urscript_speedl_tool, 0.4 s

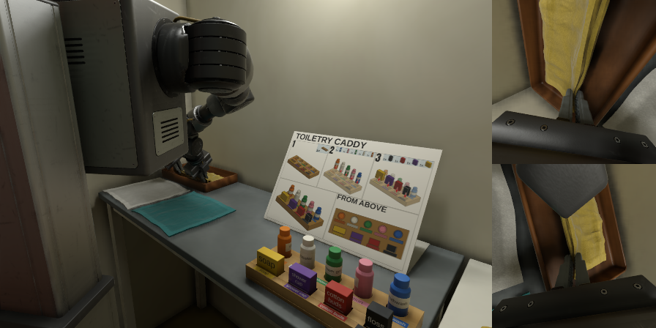R -179 381 1170, 13 80 58, 60 -53 60, 7. L -308 380 1292, 14 81 57, -59 53 -61, 7. Camera 1219, 0 27 96, 100 1 0

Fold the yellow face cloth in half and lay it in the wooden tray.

speedl(in_tool([0.000, 0.000, 0.000, 0.00, 0.00, 0.00]), a=5) # right
rq_move(209) # right
speedl(in_tool([0.000, 0.000, 0.000, 0.00, 0.00, 0.00]), a=5) # left
rq_move(209) # left
